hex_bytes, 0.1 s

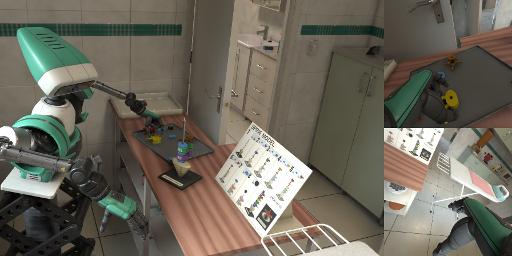R -140 731 890, 0 100 0, 100 0 2, 96, tips 15 -12 123, 21 106 124, 4 106 125, -13 107 122, -28 104 102. L -125 899 1878, 21 93 -31, -81 -1 -59, 39, tips 15 -10 124, 15 -84 126, 6 -43 74, -9 -40 66, -22 -39 60. Base. Camera 958, 3 41 91, 100 -7 0

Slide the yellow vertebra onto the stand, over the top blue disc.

8008008008008008000008008008008008008008008008008008008008008008007F37FA81A80080080098D800800800800800800800800800800800800800800800800800800
